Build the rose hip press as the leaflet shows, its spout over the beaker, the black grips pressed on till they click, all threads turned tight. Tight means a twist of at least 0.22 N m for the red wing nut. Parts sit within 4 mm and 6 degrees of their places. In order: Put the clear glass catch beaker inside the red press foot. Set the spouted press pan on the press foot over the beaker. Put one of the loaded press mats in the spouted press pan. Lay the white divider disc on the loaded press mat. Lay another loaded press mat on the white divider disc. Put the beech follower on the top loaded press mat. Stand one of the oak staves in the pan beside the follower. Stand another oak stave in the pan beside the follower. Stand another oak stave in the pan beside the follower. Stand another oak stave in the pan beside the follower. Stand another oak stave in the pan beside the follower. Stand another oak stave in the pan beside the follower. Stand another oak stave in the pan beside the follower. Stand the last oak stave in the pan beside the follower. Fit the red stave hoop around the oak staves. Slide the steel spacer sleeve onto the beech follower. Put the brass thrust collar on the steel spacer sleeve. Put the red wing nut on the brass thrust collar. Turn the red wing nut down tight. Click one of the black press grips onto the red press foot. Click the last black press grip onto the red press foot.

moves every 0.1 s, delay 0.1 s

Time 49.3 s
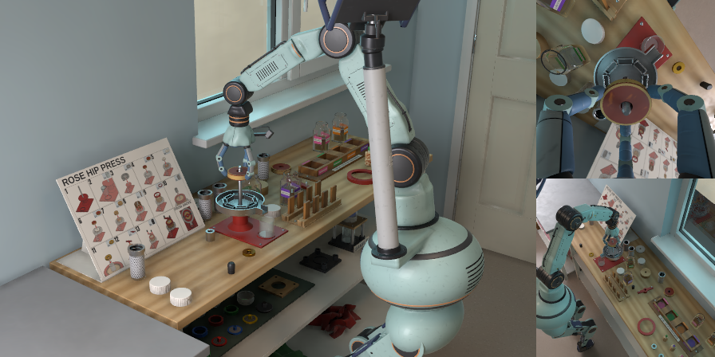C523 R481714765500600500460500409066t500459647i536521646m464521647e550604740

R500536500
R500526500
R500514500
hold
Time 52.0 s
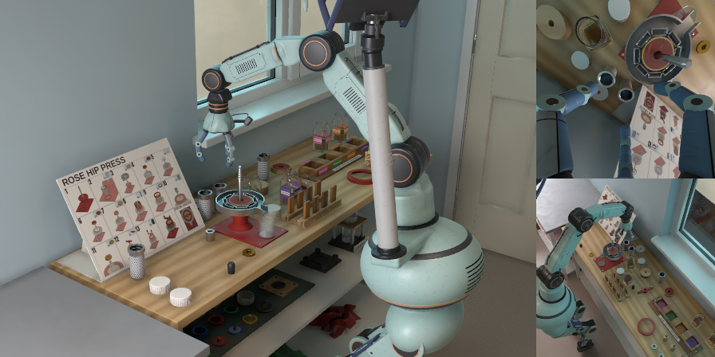C523 R463710784501600500457500410089t500448647i545526647m454526647e539614748

R466541537501502501500
R468544535
R471549532501501501500
R477553525501502501500
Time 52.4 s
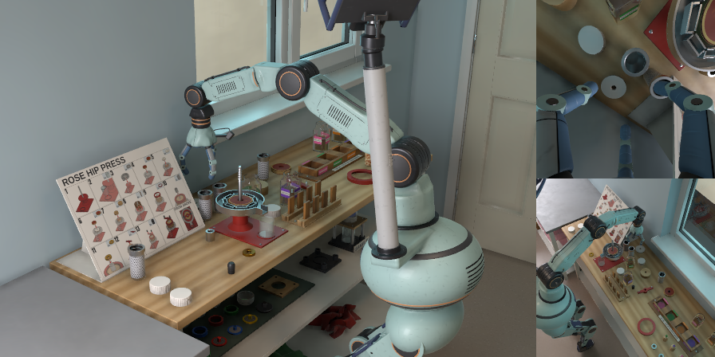C523 R449727800501600500455500410089t500448647i545526647m454526647e524638759

R483554519
R490545512
R495534505
R498519502
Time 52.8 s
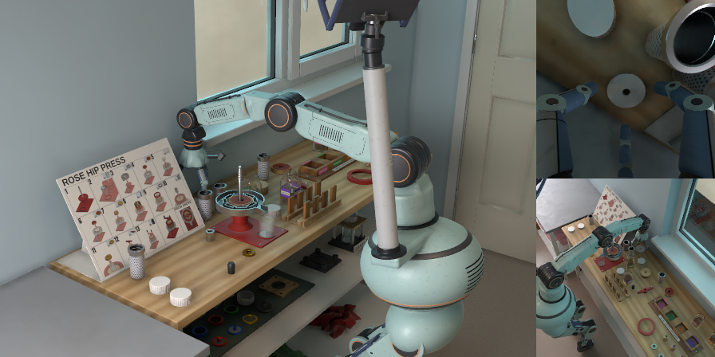C523 R443748806501600500454500411089t500448647i545526647m454526647e516664764

hold
R500501501
R500501500
R500502500
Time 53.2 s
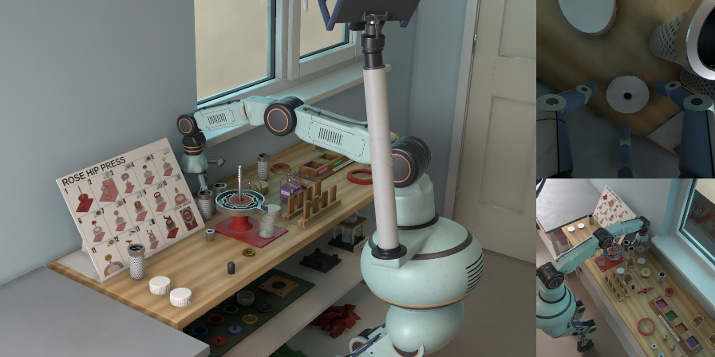C523 R442751807500600500454500411089t500448647i545526647m454526647e516667765

R500507498
R500513497
R500514498
R500512500
